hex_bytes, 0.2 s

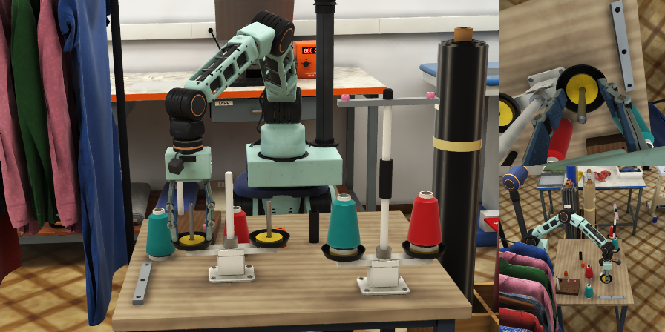R -138 545 1495, 0 100 -1, -100 0 -2, 61. Base. Camera 656, -1 26 97, 100 2 0

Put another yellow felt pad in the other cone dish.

8007FF7C780080080084A800800800
